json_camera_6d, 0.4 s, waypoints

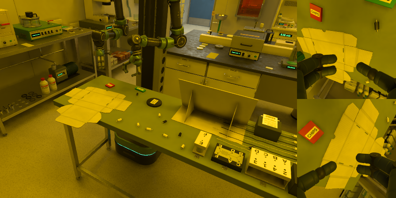R -343 -217 1467, 8 100 3, 22 2 -98, 34, tips 0 -26 129, 12 25 130, -12 25 130. L -135 -168 1390, -45 81 38, 83 54 -17, 34, tips 0 26 130, 12 -25 130, -12 -25 130. Base. Camera 1608, 4 -85 -52
{"right": {"position": [-0.343, -0.217, 1.467], "rotation": [0.973, -0.086, 0.215, 0.217, 0.016, -0.976], "gripper": 0.034, "thumb": [0.000, -0.026, 0.129], "index": [0.012, 0.025, 0.130], "middle": [-0.012, 0.025, 0.130]}, "left": {"position": [-0.135, -0.168, 1.390], "rotation": [0.345, -0.238, 0.908, 0.825, 0.537, -0.172], "gripper": 0.034, "thumb": [0.000, 0.026, 0.130], "index": [0.012, -0.025, 0.130], "middle": [-0.012, -0.025, 0.130]}, "base": [0.000, 0.000, 0.000]}

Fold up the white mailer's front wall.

{"right": {"position": [-0.346, -0.175, 1.492], "rotation": [0.973, -0.087, 0.215, 0.217, 0.015, -0.976], "gripper": 0.034, "thumb": [0.000, -0.026, 0.130], "index": [0.012, 0.025, 0.131], "middle": [-0.012, 0.025, 0.131]}, "left": {"position": [-0.139, -0.127, 1.416], "rotation": [0.345, -0.238, 0.908, 0.825, 0.538, -0.172], "gripper": 0.034, "thumb": [0.000, 0.026, 0.129], "index": [0.012, -0.025, 0.131], "middle": [-0.012, -0.025, 0.131]}, "base": [0.000, -0.001, 0.000]}
